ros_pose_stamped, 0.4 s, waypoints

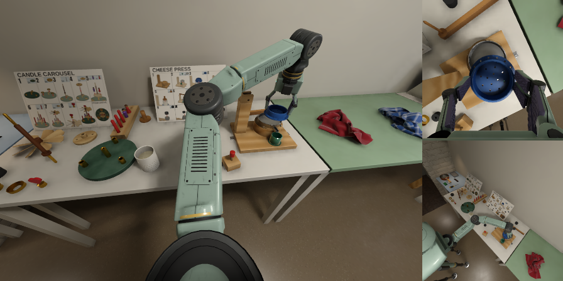R 758 -360 179, 18 -10 -98, -46 -89 0, 84. Base. Head -6 43. Camera 238 -8 500, 72 -7 -69, -10 -99 0
pose: {position: {x: 0.7582, y: -0.3596, z: 0.1786}, orientation: {x: 0.966, y: -0.237, z: 0.097, w: 0.026}}
gripper: {position: 0.0838}
base: {forward: 0.0000, left: 0.0000, turn_left: 0.000}
head: {pan: -0.101, tilt: 0.757}

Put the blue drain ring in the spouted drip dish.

pose: {position: {x: 0.8014, y: -0.3646, z: 0.1390}, orientation: {x: 0.962, y: -0.254, z: 0.101, w: 0.027}}
gripper: {position: 0.0741}
base: {forward: 0.0000, left: 0.0001, turn_left: 0.000}
